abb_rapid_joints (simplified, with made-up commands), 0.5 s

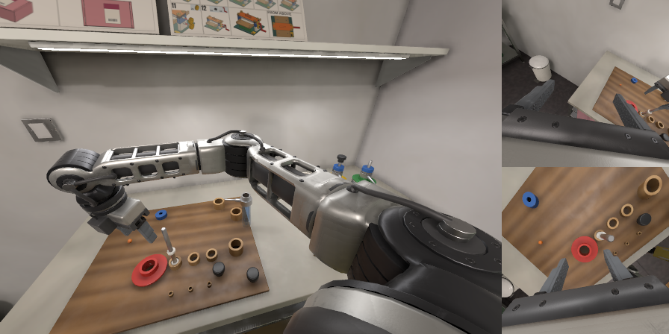R joints 89 19 -88 82 -100 98 126, 503 -92 1023, 8 -18 -98, -90 -43 1, 66. L joints 129 81 -116 139 -123 56 59, 450 248 1169, 82 -17 -54, -20 -98 1, 110. Torso joints 471. Base. Head -48 29. Camera 101 -67 1372, 59 -65 -48, -74 -67 0
T_ROB_R: MoveAbsJ [89.1,19.3,-88.1,82.1,-100.0,98.5,126.3], v10, fine, tool0;
T_ROB_R: g_MoveTo 66.4;
T_ROB_L: MoveAbsJ [129.0,80.9,-116.4,138.9,-122.9,56.2,59.2], v10, fine, tool0;
T_ROB_L: g_MoveTo 110.0;
Set_torso [471.2];
Set_base [0.0,0.0,0.0];
Set_head [-47.8,28.6];

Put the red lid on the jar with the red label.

T_ROB_R: MoveAbsJ [80.0,15.9,-93.1,76.6,-107.2,88.9,126.4], v200, fine, tool0;
T_ROB_L: MoveAbsJ [129.0,80.9,-116.4,138.9,-122.9,56.1,59.2], v10, fine, tool0;
Set_base [0.1,-0.1,0.0];
